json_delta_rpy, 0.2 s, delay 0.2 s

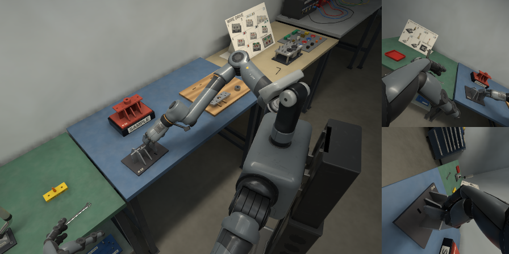R 601 -22 80, 54 -7 -84, 19 98 4, 0, tips 17 38 123, 24 54 124, 6 54 124, -14 43 57. L 459 484 307, 12 -85 -50, -98 -19 9, 96, tips 17 13 122, 29 -106 123, 6 -107 125, -18 -107 121. Base. Camera 49 585 954, 34 -62 -70, -90 -44 -4

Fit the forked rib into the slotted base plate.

{"right": {"position": {"x": 0.2, "y": -0.1, "z": -0.6}}}
